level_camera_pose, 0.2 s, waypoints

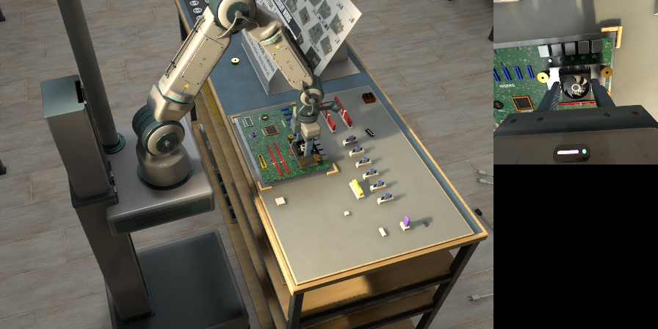R 171 1184 1120, 0 100 0, 30 0 -96, 54. Base. Camera 1257, 0 75 66, 100 1 0
R543796530500600500530500404054 B500500500

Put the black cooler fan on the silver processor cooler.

R543796530500600500530500404060
